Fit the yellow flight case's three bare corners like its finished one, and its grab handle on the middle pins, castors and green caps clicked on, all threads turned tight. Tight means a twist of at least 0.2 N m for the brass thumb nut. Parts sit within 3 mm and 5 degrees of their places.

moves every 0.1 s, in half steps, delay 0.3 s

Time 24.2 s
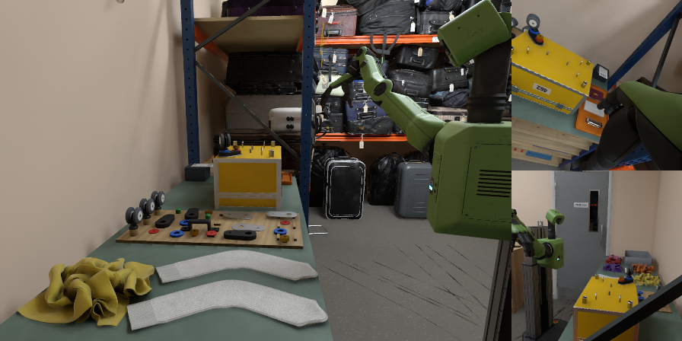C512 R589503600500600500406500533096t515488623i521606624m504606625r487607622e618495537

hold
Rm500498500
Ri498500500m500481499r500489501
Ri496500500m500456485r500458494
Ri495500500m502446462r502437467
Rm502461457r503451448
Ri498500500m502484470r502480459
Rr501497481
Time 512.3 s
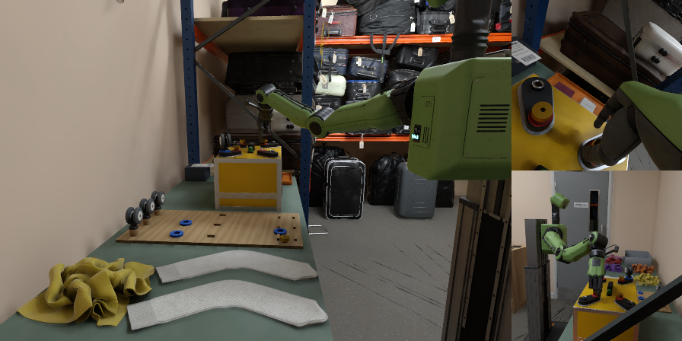C512 R506540605496600500503500600015t517526624i515568625m507544574r490540566e561520536

R527500496497506493500
R531498492497508493500i499493499
R530498486499508492500i500491499
R520500487499506494500i501490499
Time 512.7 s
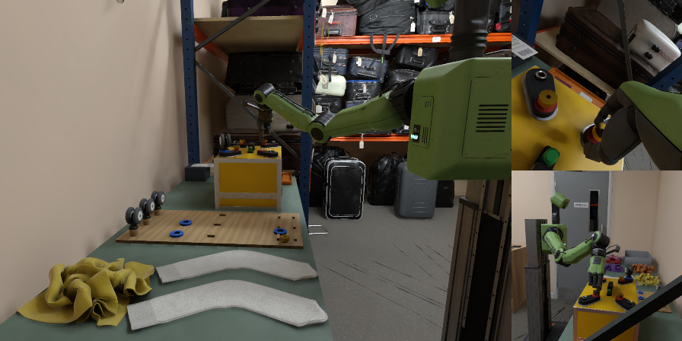C512 R509540600501600500508500600018t516526624i515575626m507544574r490540566e563522536

hold
R502500500i500496500
R502500500i500498500
hold
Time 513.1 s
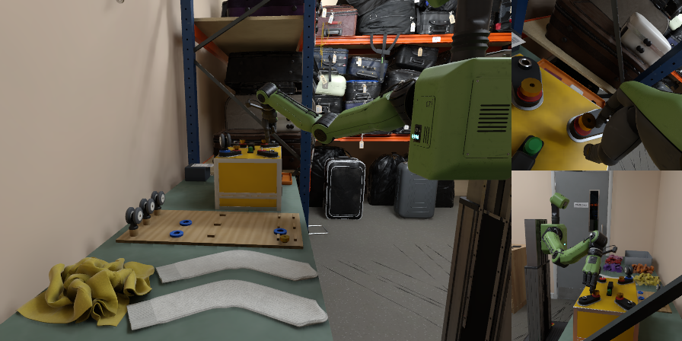C512 R514540598505600500513500599015t515525624i515568625m507544574r490540566e565523537

R498500514502498502500i500501500
R496500540501494506500
R492500543501492508500i500502500
R484500524501492506500i500502500
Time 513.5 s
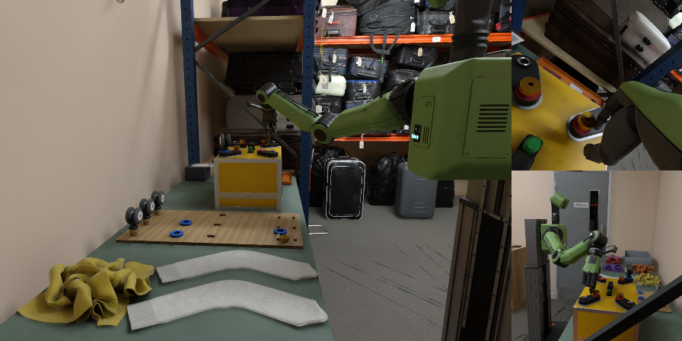C512 R514540598505600499513500599014t515525624i515565625m507544574r490540566e565523537

R477498505501492506500
R475498503501494506500i500502500
R473500506501494508500t505505500
R472502510501492508500t506508499
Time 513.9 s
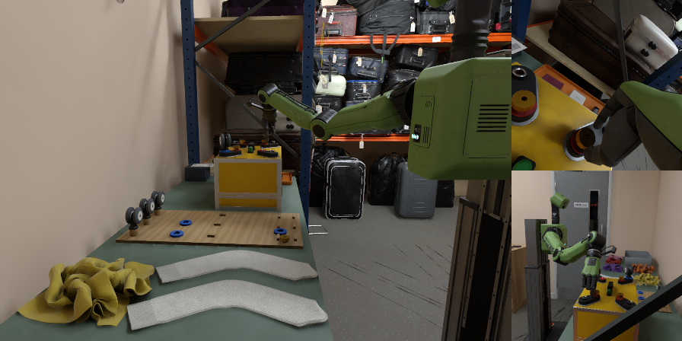C512 R513540605501600500509500600018t512522624i515567625m507544574r490540566e564520537

R479502495501496504500t506510499
R495500465501504496500t504510499
R508500457501508494500t501503500
R516498474501508494500t498498500
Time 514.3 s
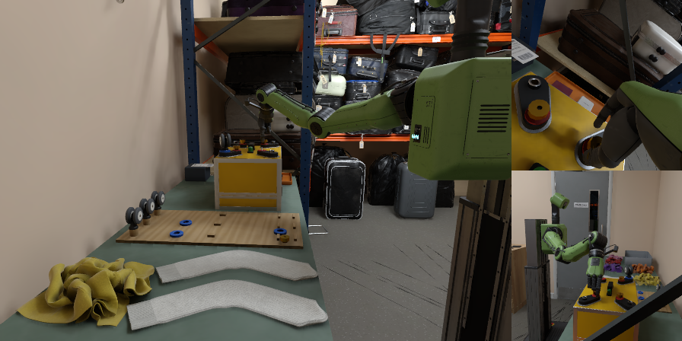C512 R507540606496600500503500600022t514519625i515569625m507544574r490540566e561518536

R522498491499506494500
R527500496497506493500
R529498492497508493500i499493499
R530498486499508492500i499491499
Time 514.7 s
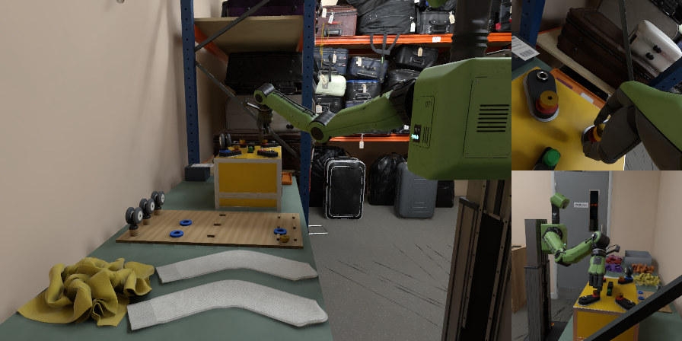C512 R507540600499600501507499600016t517527624i516573626m507544574r490540566e562522536

R520500501501504496500i500490499
R503500535500498502500i500492499
R493500546499492506500i500499500
R486500524501492506500i500502500
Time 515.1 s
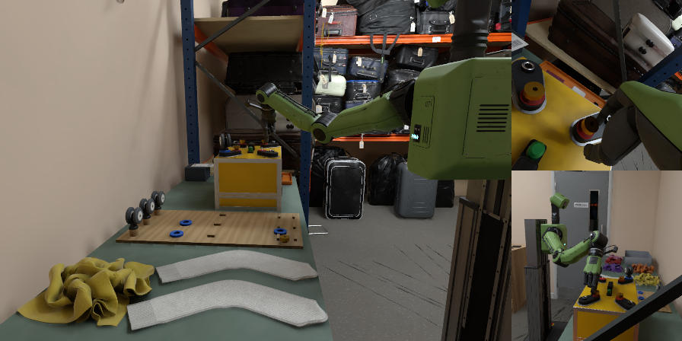C512 R514540599504600500512500599017t515525624i515572625m507544574r490540566e565523537

R479498505501494506500i500503500
R475500503501494506500
R471502506501494508500t505505500
R470502510501492508500t506508500
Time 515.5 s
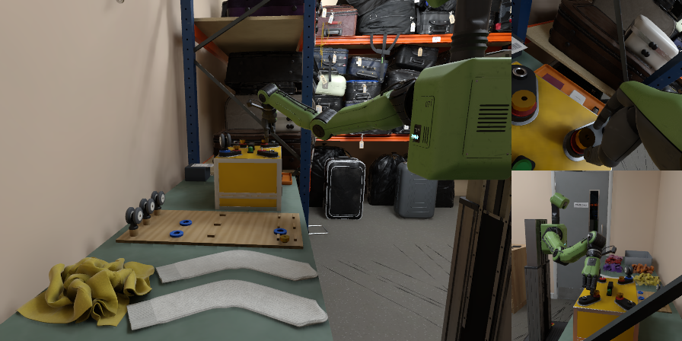C512 R513540605501600500508500600018t513522624i515566625m507544574r490540566e564520537

R480500497501496504500t506510500
R495500467501504496500t503509499
R509500455501508494500t500503499
R516498474501508494500t498498500
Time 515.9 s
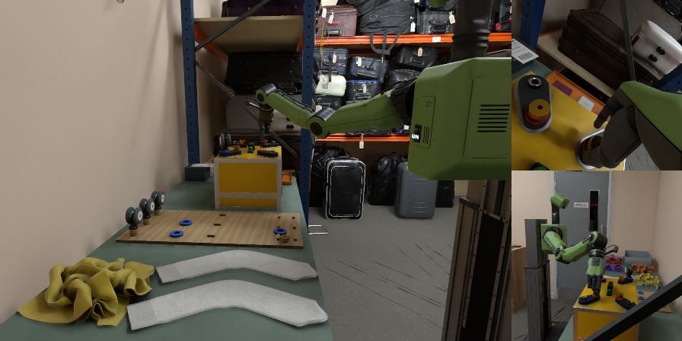C512 R507540606496600500503500600020t515520625i515568625m507544574r490540566e561518536

R521498493499506494500
R527500496497506493500i499496500
R530498490497508493500i499493500
R528498486499508492500i500491499
